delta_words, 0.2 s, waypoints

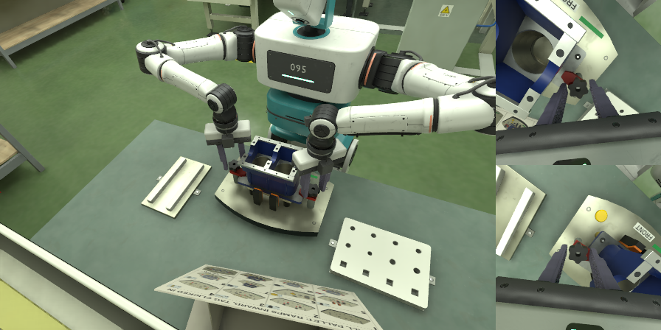R -100 663 589, 1 100 0, 100 -1 3, 46. L 137 663 474, 0 100 0, 94 0 33, 46. Base. Camera 796, -6 75 66, 100 8 0

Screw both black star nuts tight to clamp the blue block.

R ccw 2 tipleft 1 close 26 L right 0 ccw 2 close 26 B500500500
